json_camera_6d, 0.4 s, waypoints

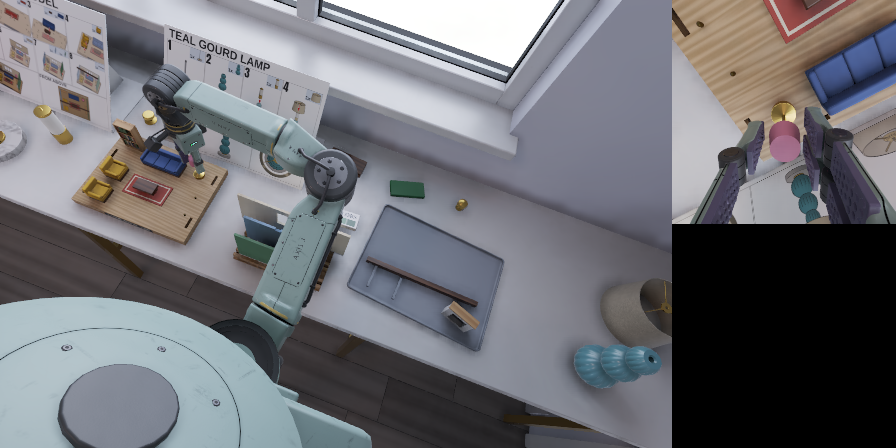R -355 -158 940, -14 41 90, -64 -73 24, 35. Base. Camera 911, 12 -43 -90
{"arm": {"position": [-0.355, -0.158, 0.940], "rotation": [-0.758, 0.542, -0.363, -0.638, -0.732, 0.238], "gripper": 0.035}, "base": [0.000, 0.000, 0.000]}

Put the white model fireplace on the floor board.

{"arm": {"position": [-0.342, -0.172, 0.900], "rotation": [-0.758, 0.541, -0.365, -0.638, -0.732, 0.239], "gripper": 0.035}, "base": [0.000, 0.000, 0.000]}
